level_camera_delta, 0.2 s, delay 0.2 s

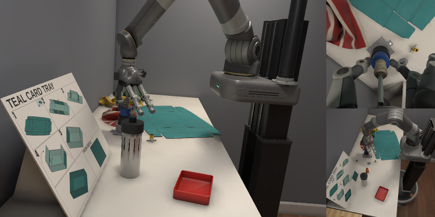R -130 297 1173, 0 100 0, 72 0 -69, 47, tips 0 -36 176, 30 124 157, 0 34 178, -30 124 157. Camera 405, 2 24 97, 100 -8 0

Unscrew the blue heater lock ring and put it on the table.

R501500499500499500482t500515496i500495504m500479494r500494505
